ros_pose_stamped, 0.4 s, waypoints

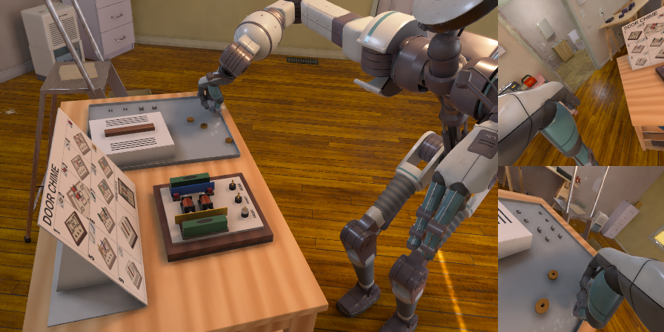R 416 -643 33, 1 0 -100, -3 -100 0, 3, tips 25 40 133, 27 72 136, 9 55 82. L 616 291 295, 0 0 -100, -100 -9 0, 119, tips 22 14 152, 30 -130 154, 6 -130 154. Base. Camera 1180 470 732, -54 -62 -57, -78 63 5
right_pose: {position: {x: 0.4161, y: -0.6432, z: 0.0334}, orientation: {x: 1.000, y: -0.013, z: 0.004, w: 0.000}}
right_gripper: {position: 0.0030}
right_thumb: {thumb_x: 0.0245, thumb_y: 0.0401, thumb_z: 0.1332}
right_index: {index_x: 0.0274, index_y: 0.0717, index_z: 0.1356}
right_middle: {middle_x: 0.0088, middle_y: 0.0554, middle_z: 0.0816}
left_pose: {position: {x: 0.6165, y: 0.2910, z: 0.2951}, orientation: {x: -0.738, y: 0.675, z: -0.002, w: 0.001}}
left_gripper: {position: 0.1190}
left_thumb: {thumb_x: 0.0215, thumb_y: 0.0136, thumb_z: 0.1519}
left_index: {index_x: 0.0299, index_y: -0.1296, index_z: 0.1536}
left_middle: {middle_x: 0.0058, middle_y: -0.1302, middle_z: 0.1545}
base: {forward: 0.0000, left: 0.0000, turn_left: 0.000}

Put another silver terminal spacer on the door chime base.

right_pose: {position: {x: 0.4708, y: -0.5689, z: 0.0564}, orientation: {x: 0.998, y: 0.061, z: 0.001, w: -0.002}}
right_gripper: {position: 0.0000}
right_thumb: {thumb_x: 0.0245, thumb_y: 0.0441, thumb_z: 0.1312}
right_index: {index_x: 0.0280, index_y: 0.0677, index_z: 0.1343}
right_middle: {middle_x: 0.0088, middle_y: 0.0554, middle_z: 0.0806}
left_pose: {position: {x: 0.6172, y: 0.2911, z: 0.2943}, orientation: {x: -0.738, y: 0.675, z: -0.002, w: 0.000}}
